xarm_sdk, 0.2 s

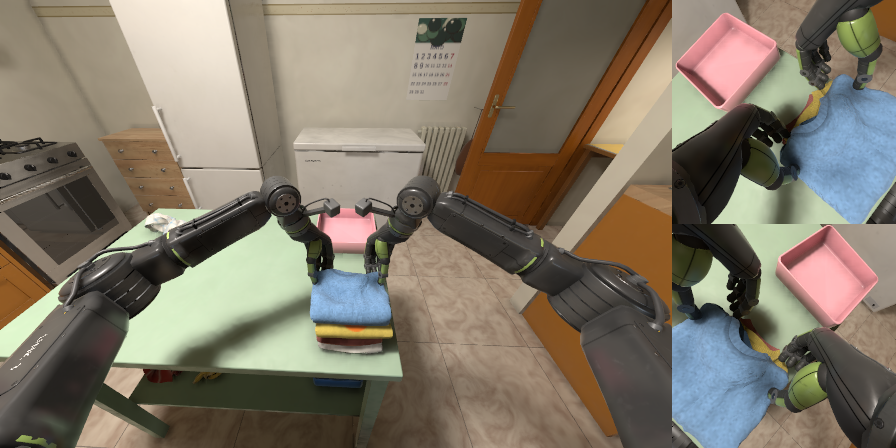R 484 -85 892, -44 7 -89, 87 29 -41, 41, tips 15 19 125, 21 75 125, 4 74 125, -13 74 121, -28 77 109. L 482 48 890, -46 -7 -89, -82 41 39, 41, tips 15 -19 124, 21 -75 125, 4 -75 126, -13 -75 122, -27 -76 110. Base. Camera 111 2 1309, 81 2 -58, 2 -100 0
right.set_servo_cartesian([484.1, -85.2, 891.6, -155.6, -10.7, 103.4])
right.set_gripper_position(361)
right.move_thumb(15.1, 18.9, 124.8)
right.move_index(20.8, 74.8, 125.2)
right.move_middle(4.1, 74.4, 125.1)
right.move_ring(-12.5, 74.5, 121.3)
right.move_little(-28.0, 76.8, 109.1)
left.set_servo_cartesian([482.4, 48.0, 889.9, 156.2, -14.4, -110.3])
left.set_gripper_position(360)
left.move_thumb(15.2, -18.9, 124.0)
left.move_index(20.9, -74.5, 125.1)
left.move_middle(4.2, -74.6, 125.7)
left.move_ring(-12.9, -74.8, 122.0)
left.move_little(-27.2, -76.3, 109.5)
base.move(0.0, 0.0, 0.0)

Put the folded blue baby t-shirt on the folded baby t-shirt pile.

right.set_servo_cartesian([487.1, -85.2, 893.6, -155.6, -10.6, 103.4])
right.set_gripper_position(359)
right.move_thumb(15.0, 18.7, 124.5)
right.move_index(20.8, 74.7, 125.2)
right.move_middle(4.1, 74.3, 125.2)
right.move_little(-28.1, 76.8, 109.4)
left.set_servo_cartesian([485.8, 47.8, 892.1, 156.2, -14.4, -110.3])
left.set_gripper_position(353)
left.move_thumb(15.1, -19.5, 124.2)
left.move_index(20.9, -74.8, 125.2)
left.move_middle(4.2, -74.4, 125.6)
left.move_ring(-12.9, -75.0, 122.1)
left.move_little(-27.1, -76.5, 109.5)
